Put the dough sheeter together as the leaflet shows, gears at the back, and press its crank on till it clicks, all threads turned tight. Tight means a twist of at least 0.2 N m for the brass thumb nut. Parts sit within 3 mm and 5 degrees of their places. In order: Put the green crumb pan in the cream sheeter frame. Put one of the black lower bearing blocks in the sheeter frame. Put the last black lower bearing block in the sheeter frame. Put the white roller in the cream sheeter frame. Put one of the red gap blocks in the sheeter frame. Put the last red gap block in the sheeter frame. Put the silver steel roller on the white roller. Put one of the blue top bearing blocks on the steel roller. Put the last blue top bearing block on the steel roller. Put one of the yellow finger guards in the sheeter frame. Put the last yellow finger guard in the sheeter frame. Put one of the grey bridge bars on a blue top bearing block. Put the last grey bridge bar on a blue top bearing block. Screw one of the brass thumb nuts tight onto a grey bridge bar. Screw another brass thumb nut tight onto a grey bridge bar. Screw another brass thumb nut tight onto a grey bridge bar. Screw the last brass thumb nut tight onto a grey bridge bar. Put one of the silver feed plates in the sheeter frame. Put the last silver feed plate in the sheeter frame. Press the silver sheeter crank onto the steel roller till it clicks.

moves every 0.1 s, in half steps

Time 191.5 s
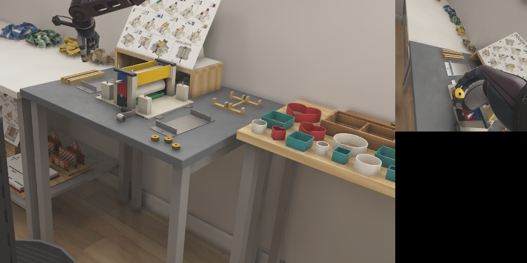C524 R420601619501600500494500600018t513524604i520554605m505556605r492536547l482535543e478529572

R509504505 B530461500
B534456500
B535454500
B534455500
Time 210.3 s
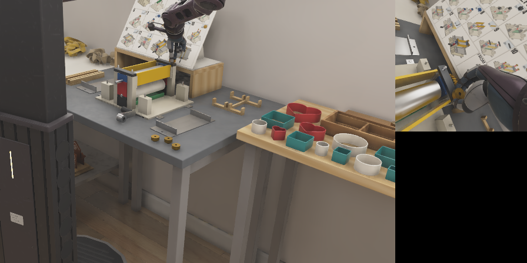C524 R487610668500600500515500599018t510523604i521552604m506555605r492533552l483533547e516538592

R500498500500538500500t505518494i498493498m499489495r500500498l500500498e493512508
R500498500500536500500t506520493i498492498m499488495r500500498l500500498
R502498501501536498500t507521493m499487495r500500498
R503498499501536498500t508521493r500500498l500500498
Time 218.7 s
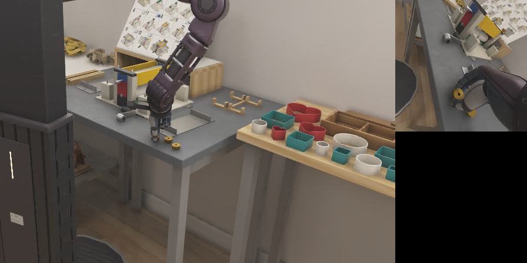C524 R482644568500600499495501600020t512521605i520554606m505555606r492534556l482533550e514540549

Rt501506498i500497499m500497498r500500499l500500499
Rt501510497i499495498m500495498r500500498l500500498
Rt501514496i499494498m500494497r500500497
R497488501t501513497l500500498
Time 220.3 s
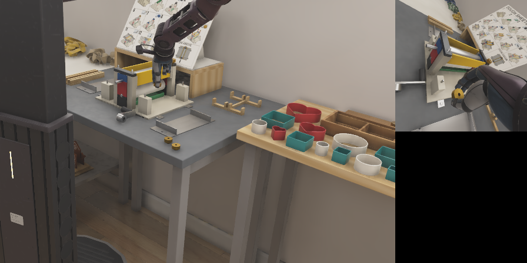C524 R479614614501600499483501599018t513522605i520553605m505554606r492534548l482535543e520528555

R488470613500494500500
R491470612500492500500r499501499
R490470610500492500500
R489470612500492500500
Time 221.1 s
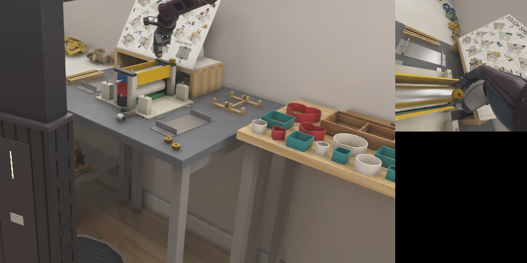C524 R475602661500600499473500596018t513522605i520553605m505554606r491535547l482535543e518528592

R489490605500492500500e470488589
R492508583e472496568
R494530543503498499500
R498532512
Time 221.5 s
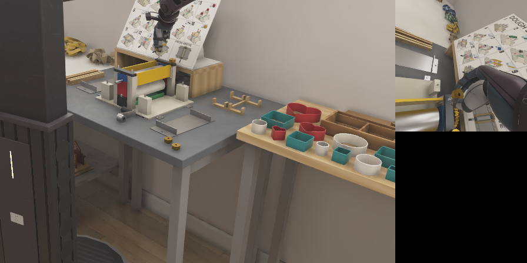C524 R473604679500600499469501595018t513522605i520553605m505554606r491535547l482535543e512528607

R499518497t500513496r500501499
R499504497
hold
hold
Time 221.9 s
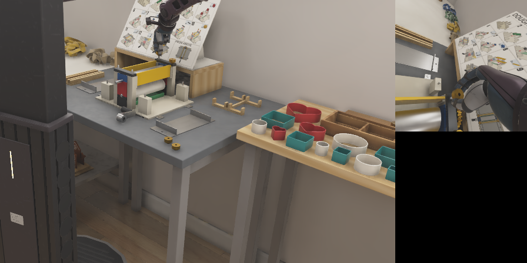C524 R474606679500600500469500595018t512523604i520553605m505554606r491536547l482535543e512530607

hold
hold
R497498497
R496498494
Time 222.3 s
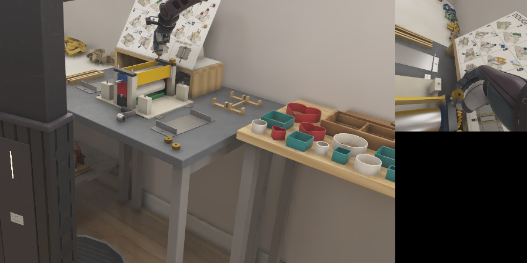C524 R473606678500600500469500595018t512523604i520552605m505554606r491536547l482535543e512530607

hold
hold
R498500499498500499500
hold
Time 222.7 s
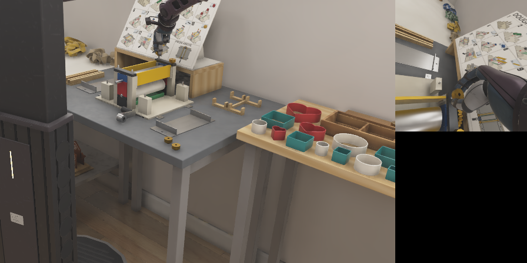C524 R473606678500600499469501595018t512523604i520552605m505554606r491536547l482535543e512530606

hold
R496502499504500495500
R496504499507500492500
R498508499505500493500
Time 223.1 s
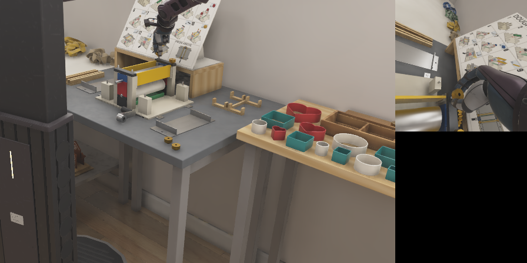C524 R474607678504600502469499595018t512523604i520552605m505554606r491536547l482535543e512531606

R498508499
R497510501
R496508499
R498504499
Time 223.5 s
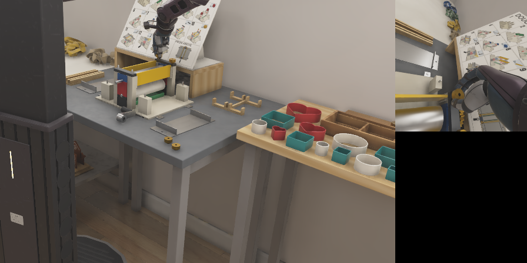C524 R473609678504600502469499595018t512522604i520552605m505554606r491536547l482535543e511533606

R498502499
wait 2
R495502513499500504500t501506499i500498500m500496499
R491504522496500505500t500501500i500500501m500499500
R479502522496500505500t500499499i500503500m500504500
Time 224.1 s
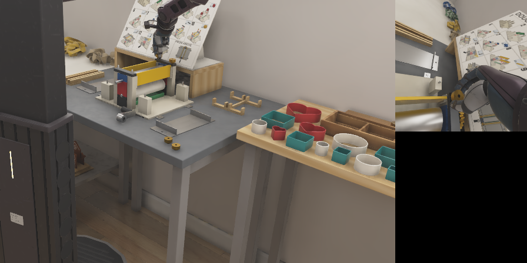C524 R473609679503600501469500595021t512517605i520551605m505551605r491536547l482535543e510532608

R465504512496500505500t500502499i500505500
R462502487
R474500462i500502500
R505498453t501505500i500502500m500502500r500500501l500500501
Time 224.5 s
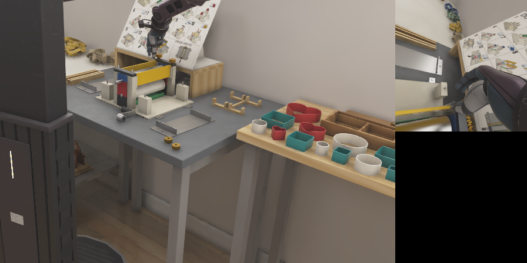C524 R467609678500600499469501595025t512518604i520555605m505556605r491536547l482535543e510534608

R535498460r500499503l500499503
R554500487r500498506l500499502
R566502513i500501500l501498504e508470501
R567502537m498491498e498468523
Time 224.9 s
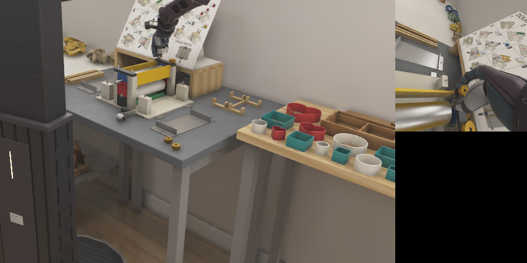C524 R474609674499600500467500594032t512520604i521560606m508570607r491534552l482534546e513531604

R552504548m497484497r500500502l501499503e487474538
R511504545i497490499m499493498
R465498536i499496500m500499500r500500501
R434496511i500499500m500502500r500500501l500500501
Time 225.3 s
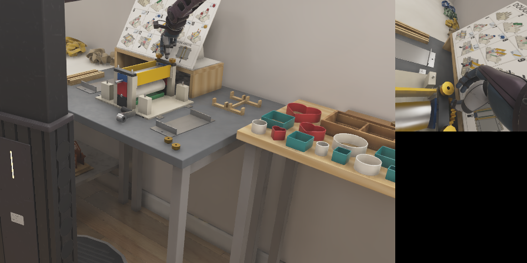C524 R478610683500600499469501595023t512520604i520557605m505555605r492534554l482533548e510529611

R428498487i500501500m500502501r500500501l500500501
R441498464r500500501l500500501
R457496451t514509501l500500501
R494498455t513512500
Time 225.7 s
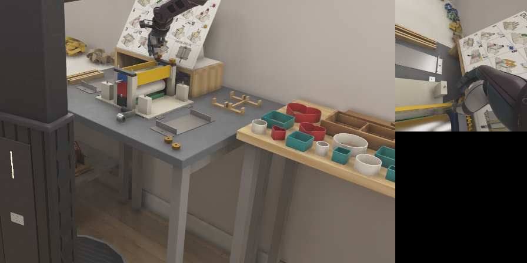C524 R467609677500600499469501595027t511518605i520557605m505558605r492534555l482533549e510533608

R533500464t503504500
R558500488t499500500
R568500511
R566502534m498491497e496470522
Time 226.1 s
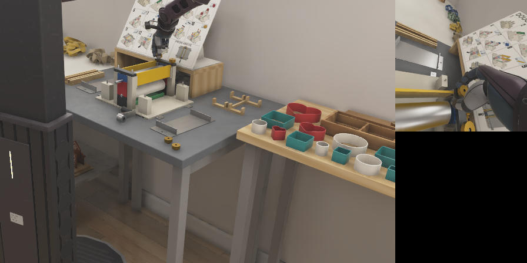C524 R474609674499600500467500595031t513522604i522562606m507569608r492534555l482533550e513531604

R549504547m498485496e485474539
R504502545i497490499m500494498e477494543
R463498535m500499500e478510534
R436498510i500499500m500502501e485520516
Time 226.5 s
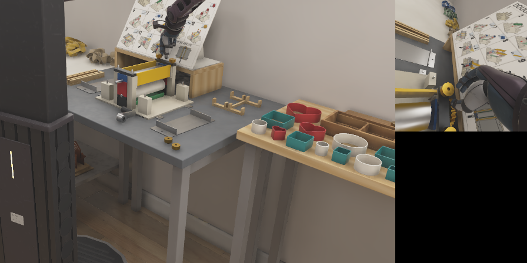C524 R478610683500600499469501595022t512521604i519557605m505555604r492534555l482533550e510528611

R428498487
R439498464t506502500
R457496451t514508501i500501500
R494496455t514512500
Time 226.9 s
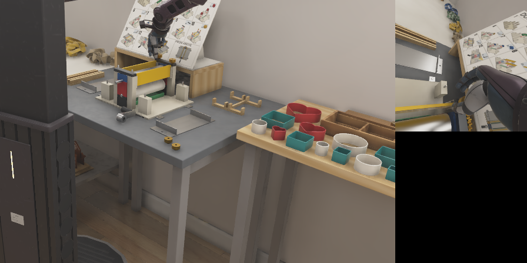C524 R468609677500600499469501595026t510519605i520557605m505557605r492534555l482533550e510533608

R531500463t504503500
R559502486t500501500
R568500511t497499500
R567502537t498499500m497492498e498466523
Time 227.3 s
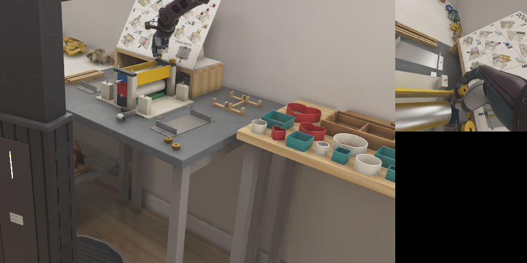C524 R474609674499600500467500595031t514522604i521562606m508570607r492534555l482533550e513530604

R549504547m497485497
R506502545i497490499m499494499
R465498536i500497500m500499500
R436498512m500501500
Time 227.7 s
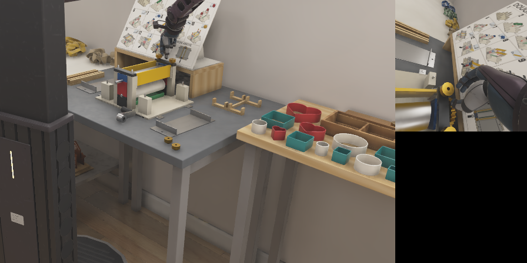C524 R478610683500600499469501595023t513521604i519557605m505556605r492534555l482533550e509528612

R428498485m500502500
R440498462502500501500
R455494450t514508501
R494496455t513512500
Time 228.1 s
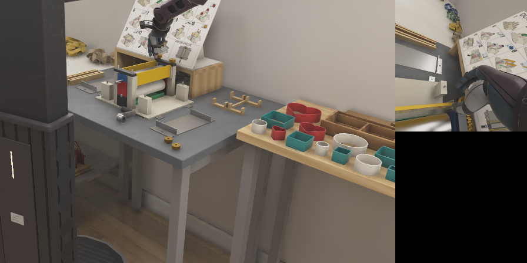C524 R468609677500600500469500595026t511518605i520557606m505558605r492534555l482533550e510533608

R533500465t503503500
R559502486
R568500511t498498500m500498500e508466501
R566502534t498499500m498491499
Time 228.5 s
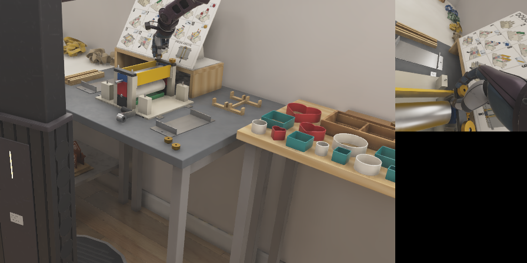C524 R474609674499600500467500595031t514522605i522562606m507570607r492534555l482533550e513530605

R549504547m497485497
R507502543i496490498
R465498536i499497499m500499500
R434498511m500502501
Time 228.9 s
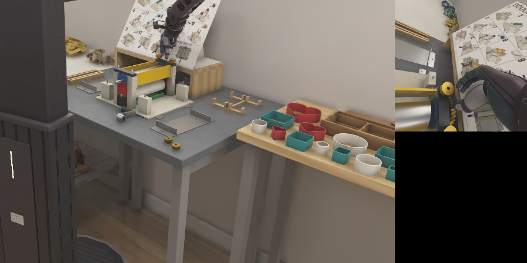C524 R478610683500600499469500595022t513521605i519556605m505555605r492534555l482533550e510528612

R428498487i500501501
R439498464t506502500i500501500m500501500
R457496451t514508501
R494496455t513512500
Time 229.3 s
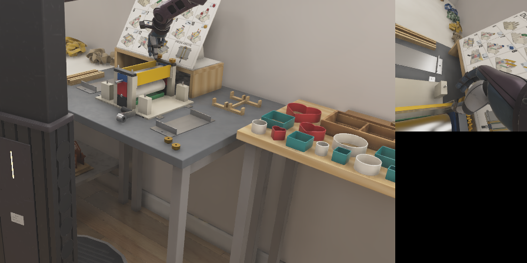C524 R468610677500600500469500595026t511519605i520557605m505557605r492534555l482533550e510533608

R533498465t503503500
R559502486e518472481
R568502511t498499500e507466503
R565502536t498499500m498491498
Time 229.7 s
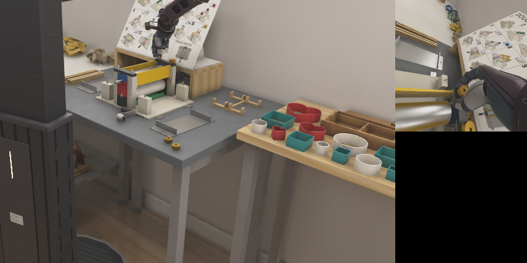C524 R474609674499600500467500595031t514522605i522562606m508569607r492534555l482533550e513529605

R549504547m497485497
R507502543i498490499m499494499
R463498535i500497500m500499500
R434498511m500502500
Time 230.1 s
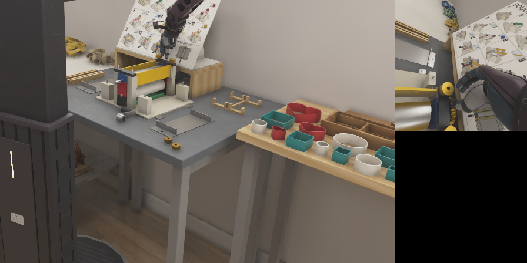C524 R478610683500600499469501595022t513521605i520557605m505555605r492534555l482533550e509527612

R430496488i500501500
R441496464t507502500
R455496450t514508501
R492496454t514512499
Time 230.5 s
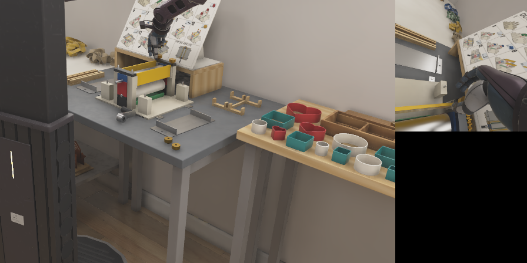C524 R468610677500600500469500595026t511519605i520558605m505558605r492534555l482533550e510533609

R533500465t503503499
R561502487t499500500e518472481
R568502511
R566502534m498491498
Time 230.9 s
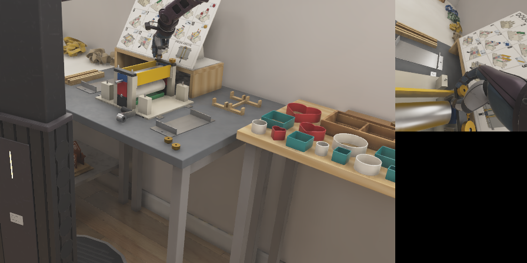C524 R474609674499600500467500595032t513521604i522562606m507570607r492534555l482533550e513529605

R552504544m498485497
R527502530i497490499m500494499
Ri499497500m500499500
R495496502m500502501
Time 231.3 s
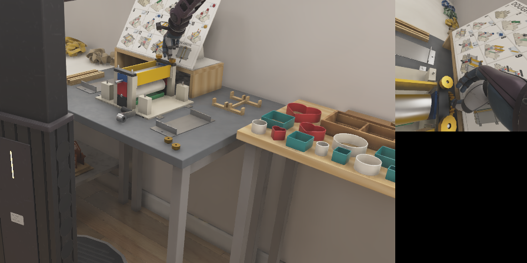C524 R482610680500600500469500595023t512521604i520557605m505556605r492534555l482533550e511525610

hold
hold
hold
R478498513
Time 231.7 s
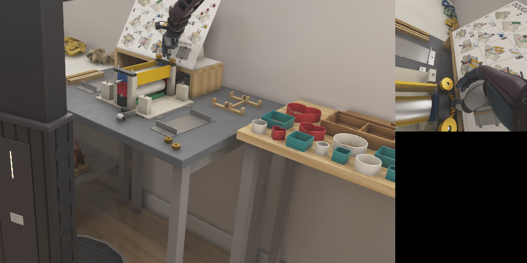C524 R482610681500600500469500595024t512521604i520557605m505558605r492534555l482533550e511525610

R453498523
R434498509
R432500487
R442498462t507502500
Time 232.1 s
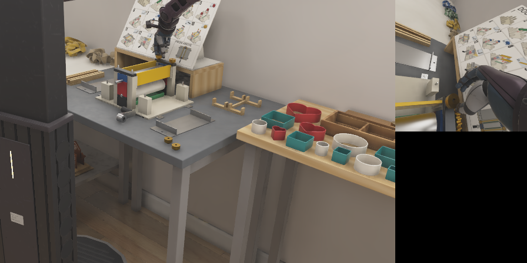C524 R473610682501600499469501595028t498517603i520557605m505558605r492534555l482533550e509529612

R454496448t517505502
R488496453t517511501
R531500465t505504500
R558502488t499501500
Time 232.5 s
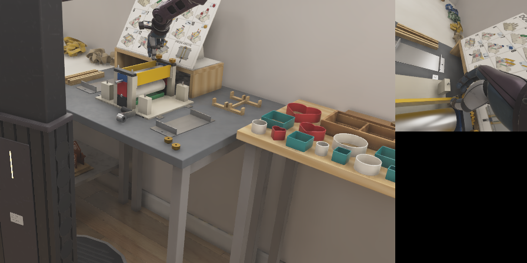C524 R470609673501600500469500595023t515522605i520557605m505559606r492534555l482533550e512532605

R568502511t497499500e507466503
R566502534m498492498
R549504547m497485497
R506502545i498490499m499494499
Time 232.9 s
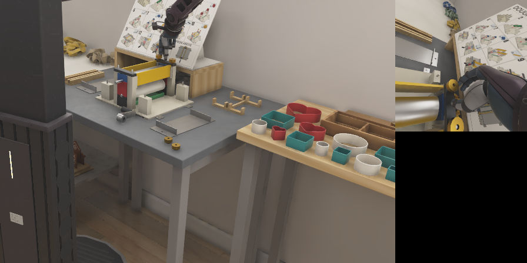C524 R480610679500600500469500595025t513521605i520560606m505558605r492534555l482533550e511526609

R465498536i500497499m500499500
R436496512m500502501
R428498485i500501500m500502500
R440498462t506502500
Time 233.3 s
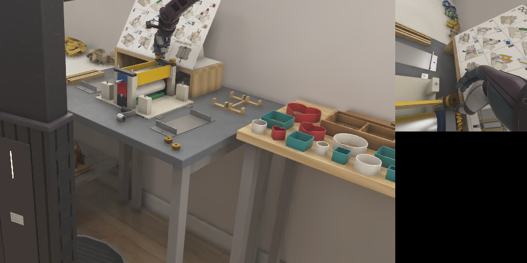C524 R473610682501600499469501595029t499515603i520557605m505557605r492534555l482533550e509529612

R455496450t514507501
R492496454t514512500
R531500465t504503500
R558500488t501500500
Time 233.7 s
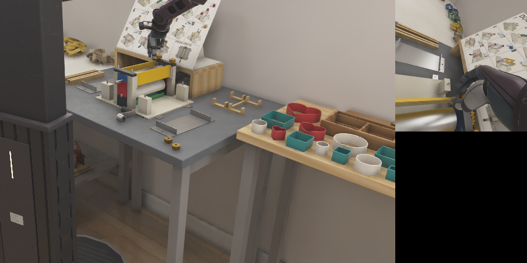C524 R468610674501600500469500595023t514522605i520558605m505558605r492534555l482533550e512531605

R568500511t498499500m500499500e507466503
R566504534t498499500m498491498
R549504547m498485497
R507502543i497490499m499494499
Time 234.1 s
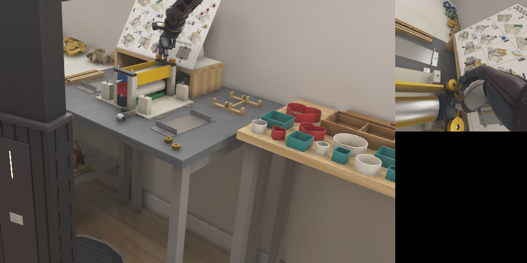C524 R480610679500600500469500595025t513521605i520560606m505558605r492534555l482533550e511525610

R465498536m500499500
R436498512i500499500m500502501
R428496487i500501500
R440496462t506502500m500501500
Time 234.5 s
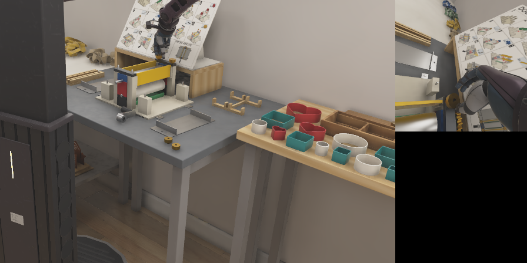C524 R474610683501600499469501595026t502518604i520556605m505557605r492534555l482533550e509529613

R454496446t517503502
R480496445t523506503
R523496462t512505500
R557502490t502501500e518472481
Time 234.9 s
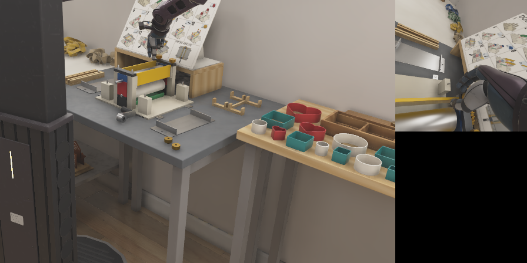C524 R469609673501600500469500595023t515522605i520558605m505558605r492534555l482533550e512531605

R570504514t498499500
R569504537m498494499
R551504545m495486497
R504502523i497492499
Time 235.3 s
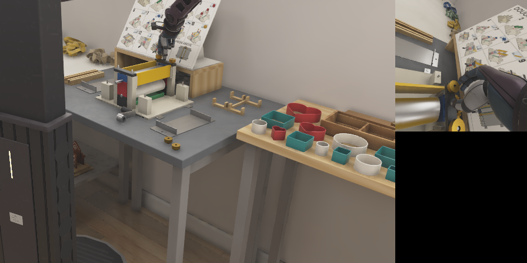C524 R480610679500600500468501595026t513521605i520560606m506558605r492534555l482533550e511525610

R455498495m500499500
R454496486i500499500
R475496493
Rm500501500
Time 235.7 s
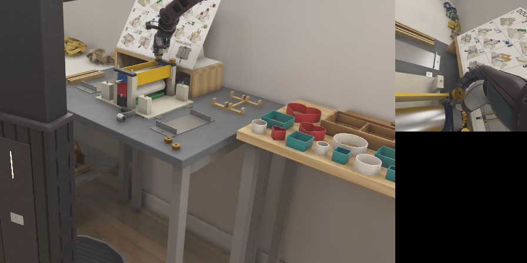C524 R474610678501600500469500595024t513521605i520557605m505557605r492534555l482533550e511528609

R500502500
hold
Rt500506500i500495500m500495500
R497498501
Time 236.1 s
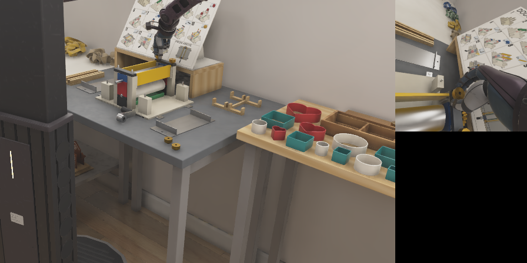C524 R474610678500600500469500595023t513521605i520557605m505557605r492534555l482533550e511529609

R497498501500508500500t500503500i500494500m500495500
R497498501500522500500t501506498i500497499m500498499
R498500499500532500500t502516495i499494498m500495497r500500498l500500499
R498500499500536500500t503525490i498491496m499491495l501500498
